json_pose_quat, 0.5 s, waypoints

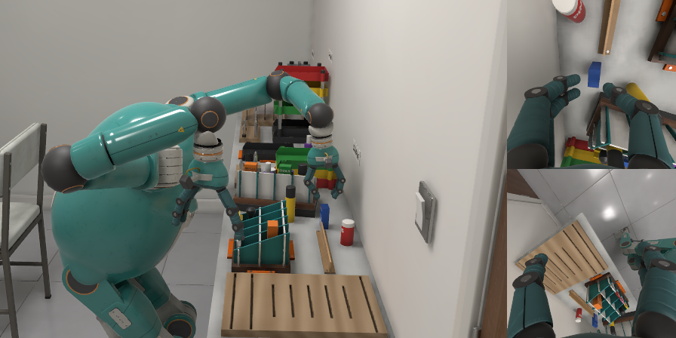R 226 -486 215, 0 0 -100, -87 49 0, 126, tips 0 -75 145, 12 74 146, -12 74 146. L 527 29 91, 12 1 -99, -99 -6 -12, 33, tips 0 26 146, 12 -24 147, -12 -24 147. Base. Camera 318 -1676 754, 0 94 -33, 100 1 2
{"right": {"position": [0.226, -0.486, 0.215], "rotation": [0.000, -0.505, 0.863, -0.002], "gripper": 0.126, "thumb": [0.000, -0.075, 0.145], "index": [0.012, 0.074, 0.146], "middle": [-0.012, 0.074, 0.146]}, "left": {"position": [0.527, 0.029, 0.091], "rotation": [0.046, -0.725, 0.686, -0.042], "gripper": 0.033, "thumb": [0.000, 0.026, 0.146], "index": [0.012, -0.024, 0.147], "middle": [-0.012, -0.024, 0.147]}, "base": [0.000, 0.000, 0.000]}

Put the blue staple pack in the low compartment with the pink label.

{"left": {"position": [0.528, 0.030, 0.058], "rotation": [0.046, -0.722, 0.689, -0.042], "thumb": [0.000, 0.025, 0.146], "index": [0.012, -0.025, 0.147]}}
